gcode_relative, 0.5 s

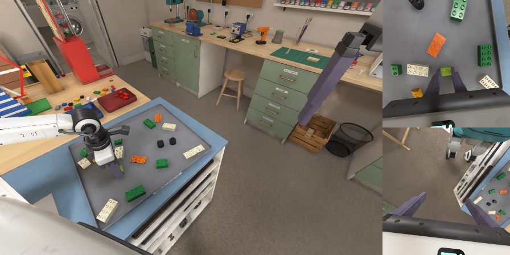R 410 -163 1188, 0 0 -100, 0 100 0, 128. L 337 403 824, 0 0 -100, -64 -77 0, 31. Base. Head 20 45. Camera 146 28 1368, 66 24 -71, 34 -94 0

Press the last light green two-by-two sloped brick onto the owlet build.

T2 G91 G1 X0.5 Y0.1 Z22.3 A0.0 B0.0 C0.0 S20.4
